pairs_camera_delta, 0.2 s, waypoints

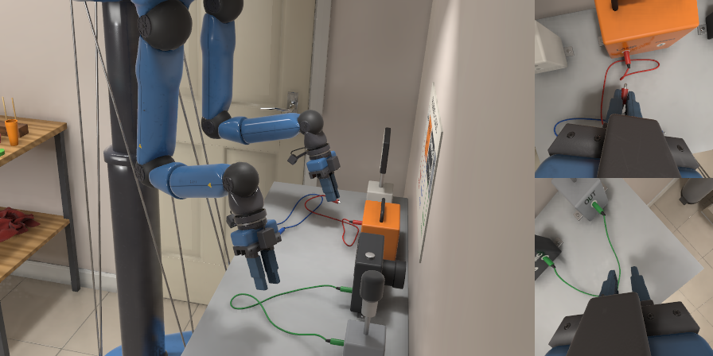R 0 219 1219, 24 96 12, -72 26 -65, 26. L 190 52 1669, 30 93 21, -56 35 -75, 11. Base. Camera 812, 4 -92 -40

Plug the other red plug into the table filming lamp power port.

R: position x=+0 y=+0 z=+0 | L: position x=+27 y=-10 z=+48 rotation rx=-1.1 ry=-10.6 rz=-5.8 grip=-11 | base forward=+0 left=+0 turn_left=+0.0
